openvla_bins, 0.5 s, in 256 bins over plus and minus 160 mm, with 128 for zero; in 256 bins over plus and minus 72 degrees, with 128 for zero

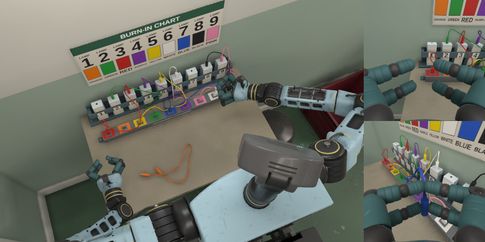R 131 -129 1275, -89 -16 42, 33 -87 37, 0, tips 19 -6 108, 19 7 108, -19 11 108, -19 -11 108. L -288 136 1203, -37 -80 47, 93 -34 14, 22, tips 19 19 109, 19 -19 109, -19 -19 109, -19 19 109. Base. Camera 2125, -1 -41 -91

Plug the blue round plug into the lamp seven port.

103 76 129 136 122 154 0 128 128 128 128 128 128 128 128 128 128 128 128 128 128 128 128 128 128 51 128 128 128 128 128 128 128 128 128 128 128 128 128 128 128
